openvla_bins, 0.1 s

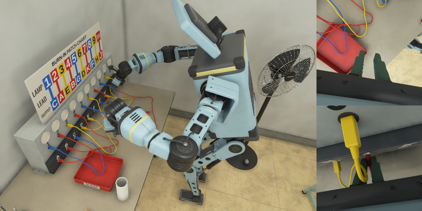R -315 -118 1553, -51 55 66, 26 -63 73, 11. L -186 133 1053, -10 56 82, 96 -15 22, 22. Base. Camera 1016, 5 -74 -67

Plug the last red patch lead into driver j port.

128 128 128 128 128 128 0 128 128 128 128 128 128 50 128 128 128
